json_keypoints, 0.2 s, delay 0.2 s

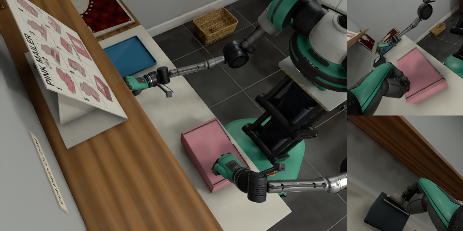R 718 -372 904, 87 -2 -49, 49 -1 87, 0, tips 15 41 123, 21 53 125, 4 53 125, -12 49 121, -28 50 109. L 547 117 947, -3 -7 -100, 8 99 -7, 0, tips 15 -40 124, 21 -52 126, 4 -51 125, -13 -51 122, -27 -53 109. Base. Camera 893 297 1884, -28 -43 -86, -84 54 1
{"right": {"points": [613.8, -369.3, 962.9, 713.3, -372.1, 895.1, 723.2, -372.2, 912.6], "thumb": [15.4, 41.5, 123.3], "index": [20.8, 52.9, 125.1], "middle": [4.0, 52.7, 124.5], "ring": [-12.0, 48.5, 121.2], "little": [-27.6, 50.3, 109.2]}, "left": {"points": [550.7, 125.4, 1066.7, 547.5, 127.2, 946.4, 546.0, 107.3, 947.8], "thumb": [15.1, -40.4, 124.3], "index": [21.3, -51.5, 125.7], "middle": [3.8, -50.5, 125.3], "ring": [-12.7, -51.0, 121.8], "little": [-27.2, -53.0, 109.5]}, "base": [0.0, 0.0, 0.000]}

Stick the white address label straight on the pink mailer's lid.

{"right": {"points": [626.2, -368.7, 1006.8, 725.8, -371.4, 939.2, 735.7, -371.5, 956.7], "thumb": [16.3, 49.6, 120.4], "index": [21.0, 48.5, 122.8], "middle": [4.3, 50.4, 124.1], "ring": [-11.9, 48.9, 121.0], "little": [-27.7, 50.3, 109.3]}, "left": {"points": [550.4, 125.4, 1066.9, 547.2, 127.2, 946.5, 545.7, 107.3, 947.9], "thumb": [15.2, -42.2, 123.9], "index": [21.0, -49.1, 125.0], "middle": [3.7, -51.0, 125.3], "ring": [-12.7, -50.9, 121.8], "little": [-27.2, -52.9, 108.7]}, "base": [-0.1, -0.1, 0.000]}
